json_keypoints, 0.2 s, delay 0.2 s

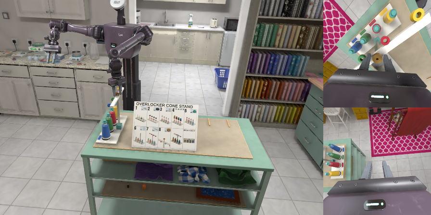R 605 -299 1273, 56 14 -82, 26 -97 1, 30. L 599 236 1111, 0 0 -100, -87 49 0, 37. Base. Camera 1941 1007 1808, -84 -28 -46, -33 94 4
{"right": {"points": [537.8, -315.6, 1370.5, 598.6, -274.3, 1272.3, 611.5, -322.9, 1272.7]}, "left": {"points": [598.7, 236.0, 1230.8, 573.8, 250.2, 1110.8, 623.7, 221.9, 1110.8]}, "base": [0.0, 0.0, 0.000]}

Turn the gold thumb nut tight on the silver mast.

{"right": {"points": [538.3, -315.4, 1370.2, 599.0, -274.3, 1272.0, 611.9, -322.8, 1272.5]}, "left": {"points": [598.9, 235.8, 1231.0, 570.1, 238.0, 1111.1, 627.4, 234.3, 1111.0]}}
